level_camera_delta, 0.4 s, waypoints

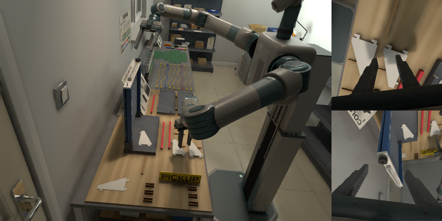R -102 373 1273, -27 74 -62, 90 -4 -44, 90. L 159 784 926, 0 100 -1, -91 0 -42, 44. Base. Camera 861, 4 53 85, 100 -7 0

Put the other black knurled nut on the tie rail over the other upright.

R488507485535486491481 L495491619501538500504 B500500500
